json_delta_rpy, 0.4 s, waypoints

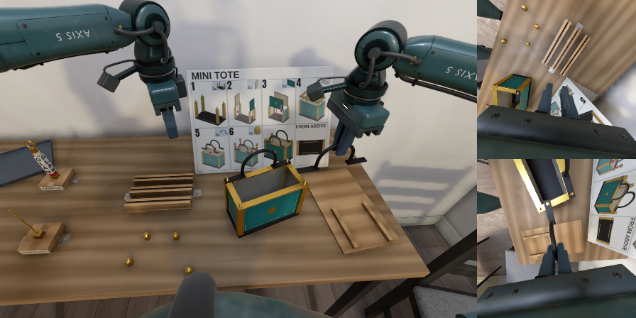R 450 -288 198, 1 0 -100, 100 7 1, 7. L 541 70 222, 0 0 -100, 97 24 0, 17. Base. Head -9 43. Camera 111 -13 522, 72 -11 -69, -15 -99 0

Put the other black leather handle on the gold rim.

{"right": {"position": {"x": -32.6, "y": 108.8, "z": 17.9}, "rotation": {"roll": 0.2, "pitch": 0.3, "yaw": 6.8}, "grip": 0.00}, "left": {"position": {"x": 0.1, "y": 0.0, "z": 0.2}}, "base": {"forward": -0.2, "left": 0.0, "turn_left": 0.0}, "head": {"pan": -0.1, "tilt": 0.0}}
